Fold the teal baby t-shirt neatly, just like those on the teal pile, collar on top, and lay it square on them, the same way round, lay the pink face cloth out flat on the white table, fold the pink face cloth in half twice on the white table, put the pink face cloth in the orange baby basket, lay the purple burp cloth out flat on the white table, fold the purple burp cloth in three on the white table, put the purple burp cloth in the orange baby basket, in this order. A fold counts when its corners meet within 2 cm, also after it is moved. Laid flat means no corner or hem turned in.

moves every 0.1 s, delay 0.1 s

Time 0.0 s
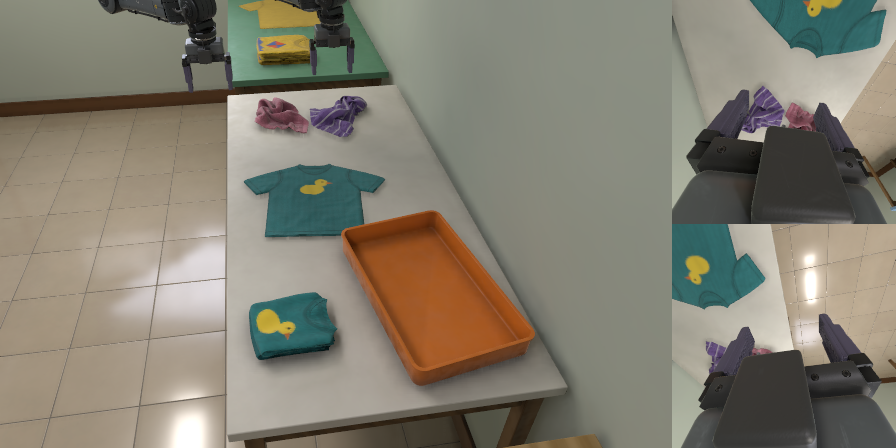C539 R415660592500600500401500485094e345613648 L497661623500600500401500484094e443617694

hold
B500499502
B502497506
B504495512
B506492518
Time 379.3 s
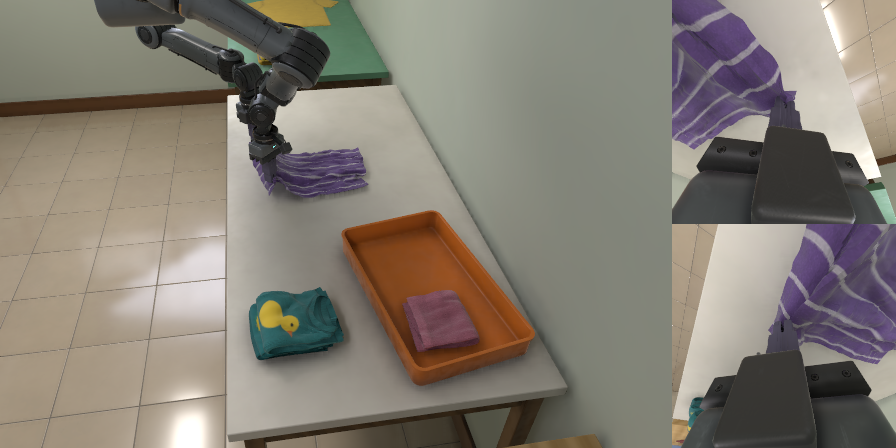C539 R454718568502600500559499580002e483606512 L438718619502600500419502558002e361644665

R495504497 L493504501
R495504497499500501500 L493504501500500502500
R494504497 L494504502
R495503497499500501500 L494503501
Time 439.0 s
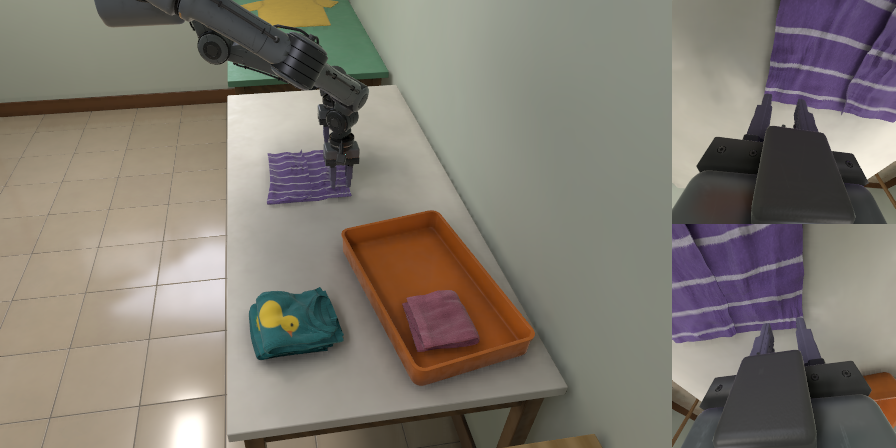C539 R505726571499600500599501516034e481609517 L499726630499600501401499484034e412648644

R501515501e498505512 L501515500
R500512500e497505508 L500512500
R500510500 L500509500
R500507499 L500507500e501500496
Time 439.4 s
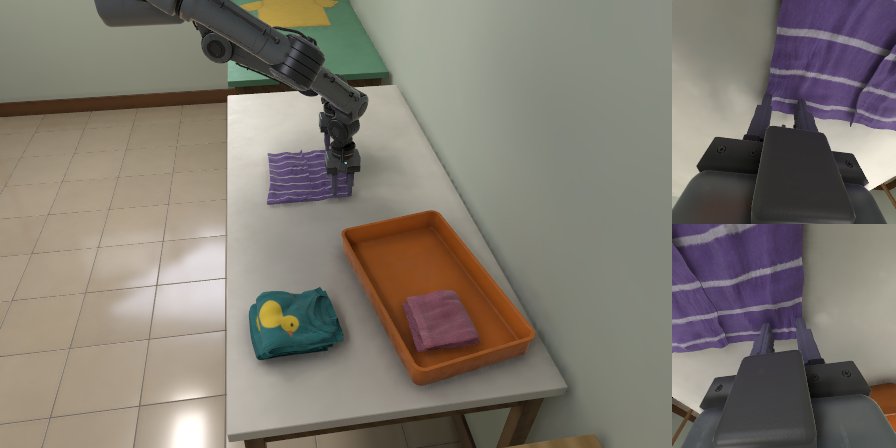C539 R505732571499600500599501516034e480612522 L499732630499600501401500484034e415647644

R500505499 L500505500
R500503500 L500503499
R500503500 L499503500
L499503500
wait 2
R499503499500500500497 L499503500500500500497
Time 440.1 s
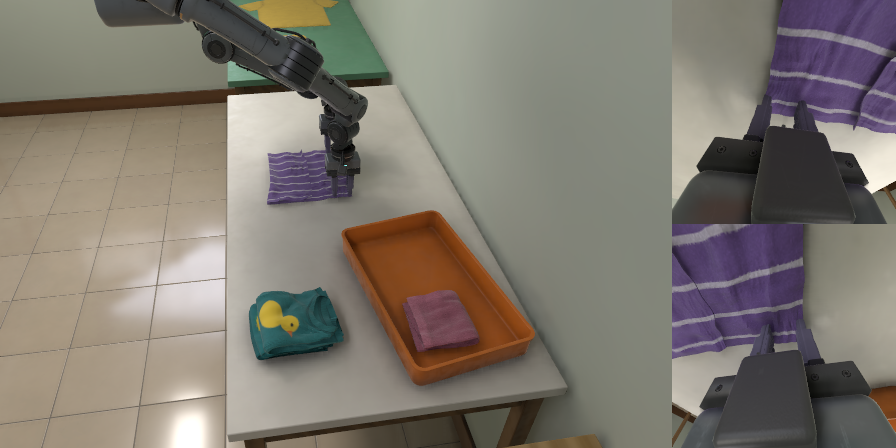C539 R505733571500600500599500516034e479613523 L500733630500600501401500484034e416647643

hold
hold
R500503500500500501508 L499503500500500500508
R499503499500500501497 L499503500500500500497
hold
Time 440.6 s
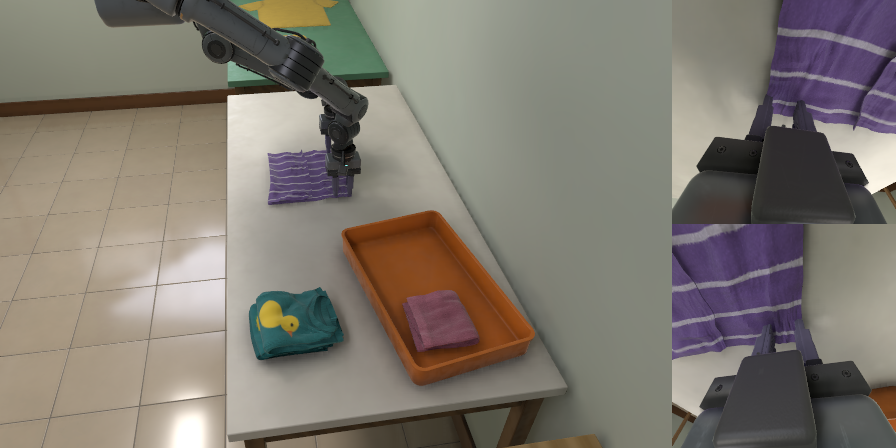C539 R506733571499600500599501516030e479613524 L500733630500600501401500484031e415647643

hold
hold
R498503499499500500497 L498503500500500500497
hold
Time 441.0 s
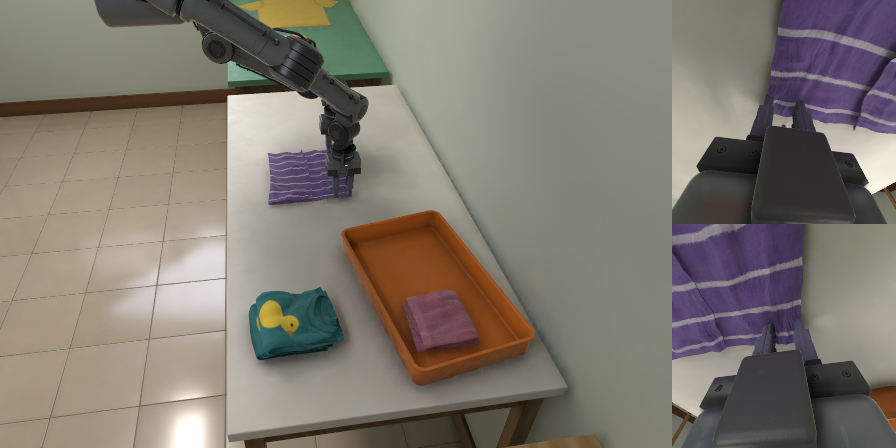C539 R506733571500600500599500516026e479613523 L500733630500600501401500484027e415647643

R498503499500500501497 L497503500500500501497
hold
R497503499500500500497 L498503500500500500497
hold
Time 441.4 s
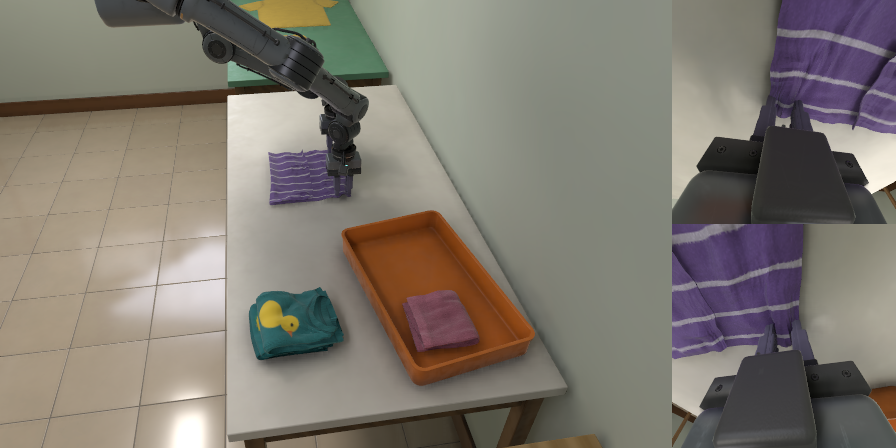C539 R506733571500600500599500516021e479614524 L500733630500600501401500484021e416647643

R497503499500500501497 L497503500500500500497
hold
R498503499500500501497 L497503500500500501497
hold
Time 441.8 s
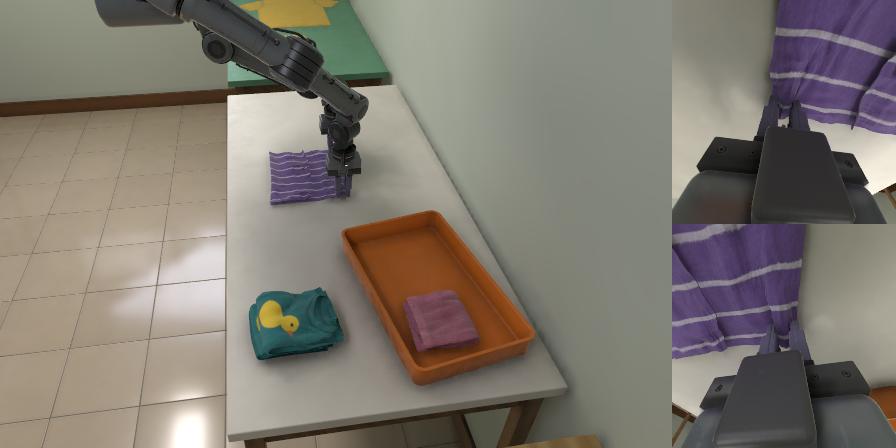C539 R506733571499600500599501516015e479614523 L500733630500600500401500484016e415647643

R497503499499500500497 L498503500500500500497
hold
R497503499500500500497 L497503500500500500497
hold
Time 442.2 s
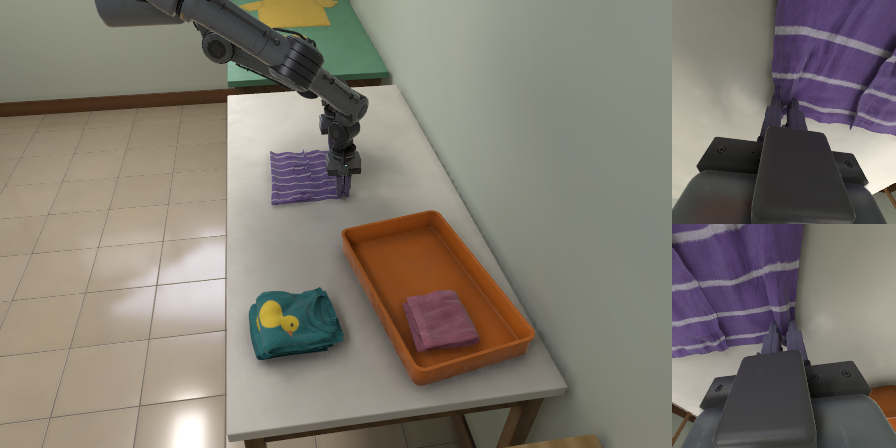C539 R506733571500600500599500516010e479614524 L500733630501600500401501484010e415647643

R497503499500500501497 L497503500500500501497
hold
R498503499500500500497 L498503500500500500497
hold
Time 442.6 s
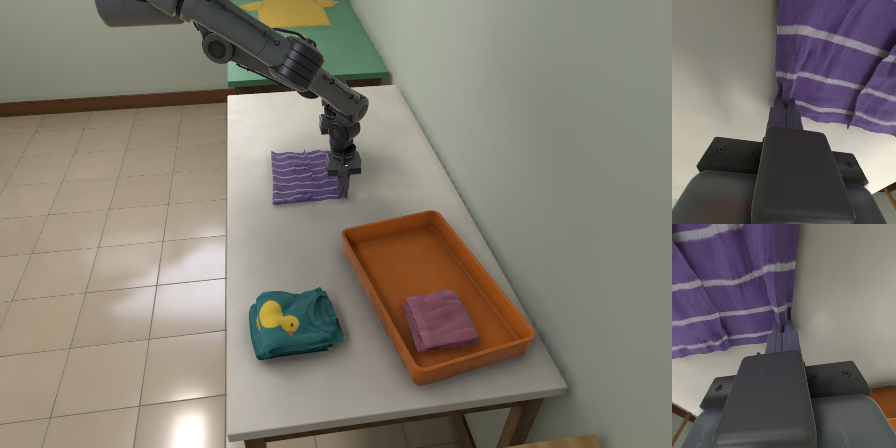C539 R506733571499600500599501515002e479614524 L500733630500600500401500484003e416647643

hold
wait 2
R498503499500500501508 L497503500500500501508
hold
hold
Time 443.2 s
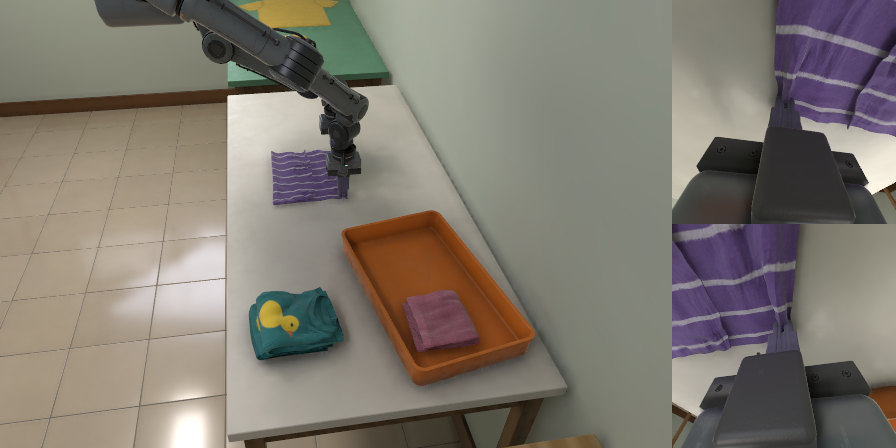C539 R506733571499600500599501515002e479614523 L500733630500600500401500484002e415647643

hold
hold
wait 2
R498503500500500500507e496505500 L498503500500500500507
Re492512496
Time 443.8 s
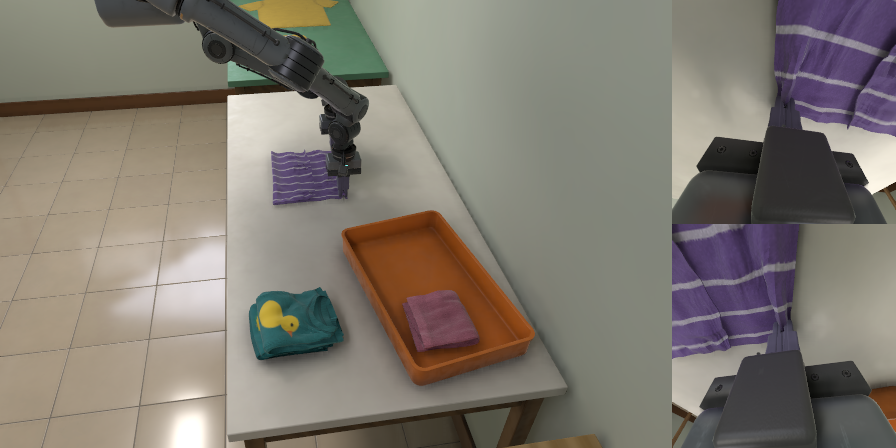C539 R506733571499600500599501515003e479614524 L500733630500600500401500484003e416647643

Re488516493
Re487518493
Re486518494
Re485517495
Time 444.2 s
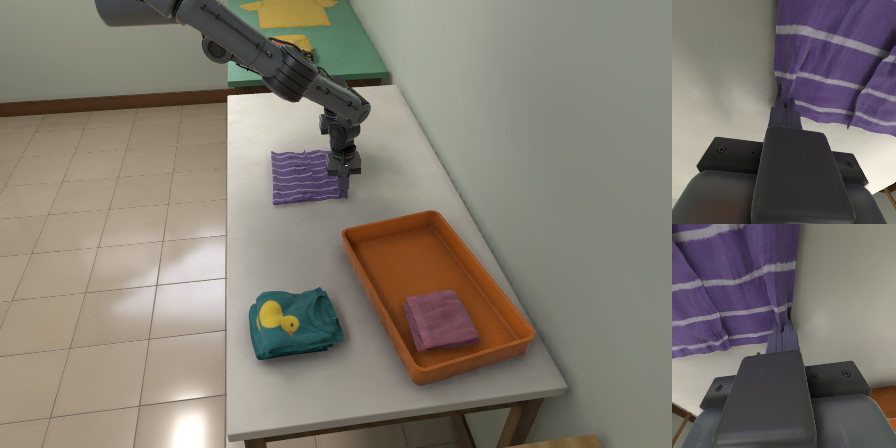C539 R506733571499600500599501515003e475619521 L500733630500600500401500484003e416647643

Re485517496
Re484517497
Re483516498
Re483516499
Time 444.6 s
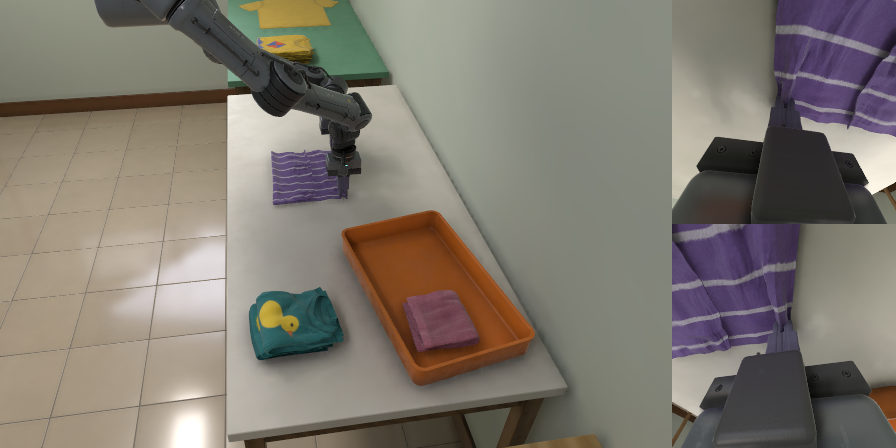C539 R506733571499600500599501515003e469626519 L500733630500600500401500484003e415647643

Re483516500
Re482515500
Re482515502
Re481515502
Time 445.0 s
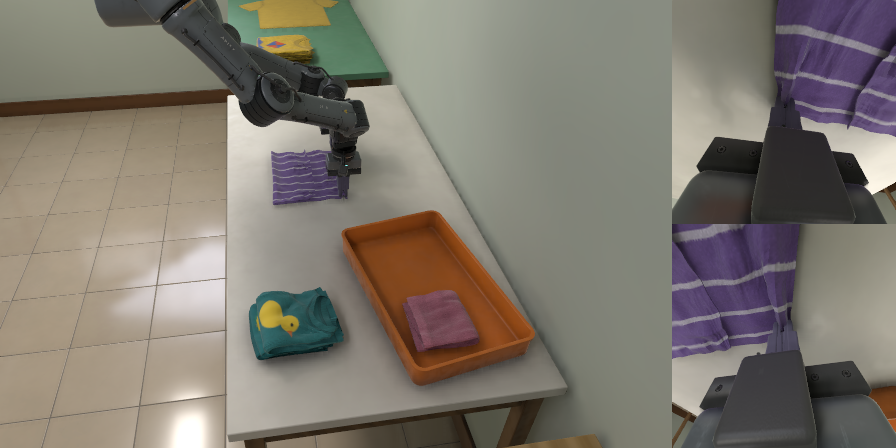C539 R506733571499600500599501515003e462632518 L500733630500600500401500484003e416647643

Re480514503
Re480513504
Re480513505
R499503500e480512505
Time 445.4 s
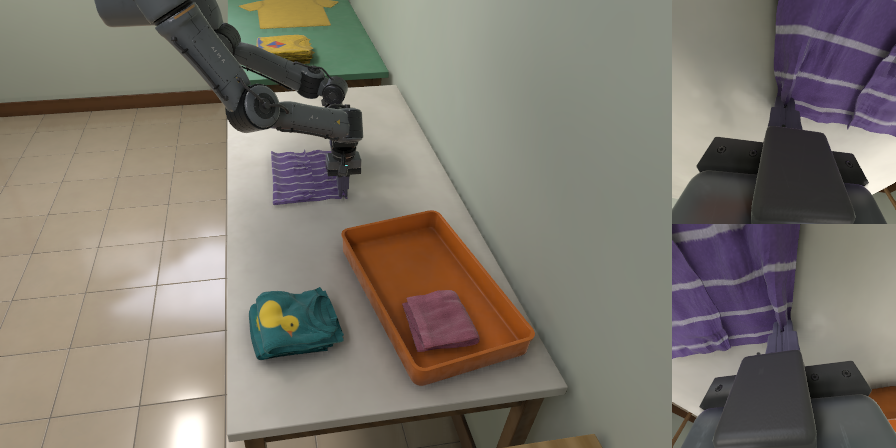C539 R506733571499600500599501515003e453638520 L500733630500600500401500484003e416647643

Re480511506
Re480510507
Re480509507
Re481508507
